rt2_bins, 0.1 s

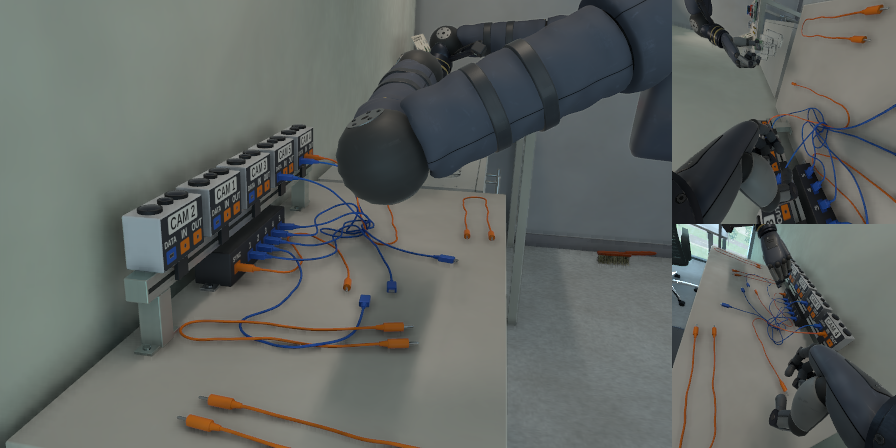R 590 -285 144, -16 6 -98, 26 96 2, 16, tips 17 25 106, 18 69 107, 7 44 74, -10 40 66, -22 39 60. L 547 68 147, 58 21 -79, -35 94 0, 12, tips 18 -28 107, 18 -66 108, 7 -44 74, -10 -40 66, -22 -39 60. Base. Camera -19 980 397, 52 -79 -31, -83 -55 1

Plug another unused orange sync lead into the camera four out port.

0 126 130 130 127 123 137 220 128 127 128 128 129 128 128 128 128 128 128 128 128 128 128 125 125 131 127 133 140 232 128 126 127 128 130 127 128 128 128 128 127 127 128 128 128 128 128 128
